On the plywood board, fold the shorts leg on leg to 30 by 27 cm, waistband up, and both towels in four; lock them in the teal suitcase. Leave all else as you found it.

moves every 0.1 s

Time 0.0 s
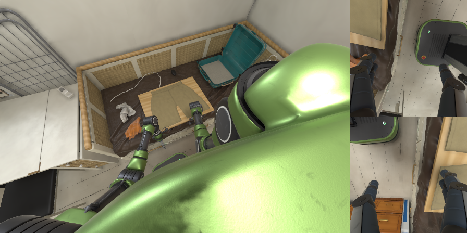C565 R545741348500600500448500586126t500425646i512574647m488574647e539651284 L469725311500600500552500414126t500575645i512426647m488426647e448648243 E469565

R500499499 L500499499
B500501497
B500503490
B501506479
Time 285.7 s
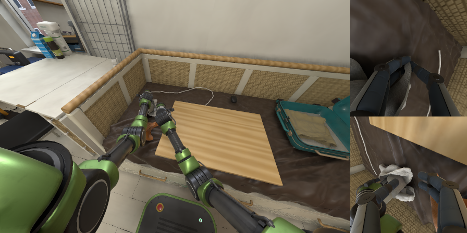C549 R472657396481582555511557419040t500471645i512528647m488528647e527640278 L436676453478585547498451587000t500505646i512495647m488495647e449627325 E514548

L500496498500497498500
L500494498500494496500
L500491497500492493500
L499489497500490492500
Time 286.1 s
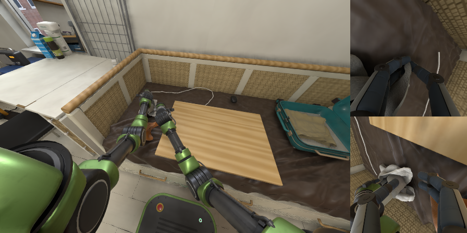C549 R472657396481582555511557419040t500471645i512528647m488528647e527640278 L436675453479586546490451587000t500505646i512495647m488495647e449627326 E514548

L499488496500488491500
L499487496499487490500
L500486496499486489500
L499485496499486489500
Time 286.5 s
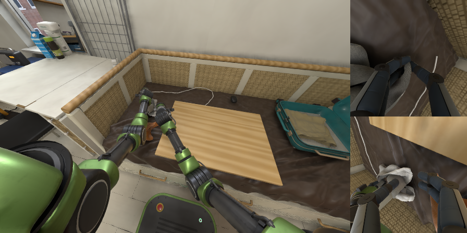C549 R472657396481582555511557419040t500471645i512528647m488528647e527640278 L435671452483589542473454585000t500505646i512495647m488495647e450625326 E514548

L499485496499485488500
L499485496499485488500
L499485496499484488500
L499485496499484488500
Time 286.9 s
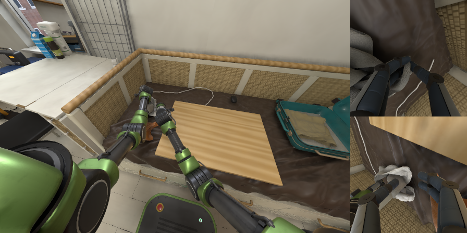C549 R472657396481582555511557419040t500471645i512528647m488528647e527640278 L435667451488591539453460579000t500505646i512495647m488495647e450623328 E514548

L499485496499485489500
L499486496499486489500t500470480
L499487496499487490500
L499488496500488490500
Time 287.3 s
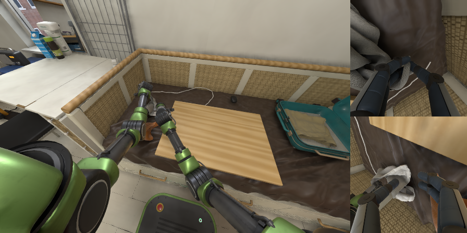C549 R472657396481582555511557419040t500471645i512528647m488528647e527640278 L435663450493593537437467571000t500505646i512496647m488495647e450620330 E514548

L500489496500489492500
L500491497500491493500
L500493498499494495500
hold
